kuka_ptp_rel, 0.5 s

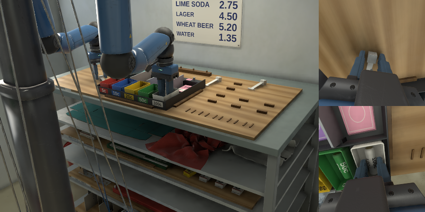R joints -13 -11 109 0 -98 13, 358 -152 51, 0 0 -100, 0 -100 0, 25. L joints 14 2 92 1 -95 50, 439 302 34, -1 -2 -100, 90 -43 0, 33. Torso joints 828. Base. Camera -600 -883 514, 72 58 -39, 61 -79 -5

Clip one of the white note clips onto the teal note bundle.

R: PTP_REL {A1 0.00, A2 0.02, A3 1.02, A4 0.00, A5 -1.03, A6 0.00}
L: PTP_REL {A1 0.01, A2 -0.05, A3 1.55, A4 0.00, A5 -1.49, A6 0.02}
L: GRIP(0.0)
